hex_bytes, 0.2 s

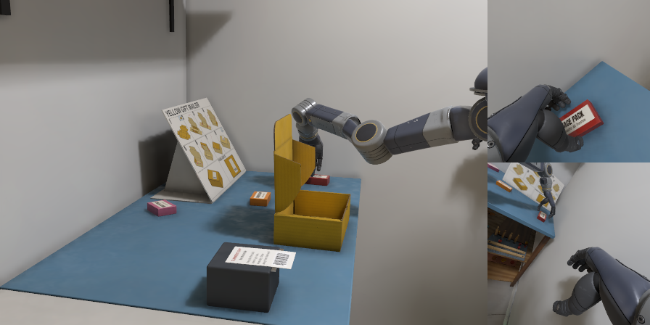R 773 298 1590, -25 95 18, -78 -31 55, 76, tips 15 1 124, 21 92 125, 4 92 125, -13 93 121, -28 94 107. L 244 388 1697, 0 100 0, -32 0 -95, 68, tips 15 -5 124, 21 -88 126, 4 -89 125, -12 -89 122, -27 -90 109. Base. Camera 1253, 0 21 98, 100 -1 0

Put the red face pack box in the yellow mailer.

80080080080080080035C8008008008008008008008008008008008008008008008027FD8E88008008007BE8017D08017FF84280180184580180084980080281D801800800800
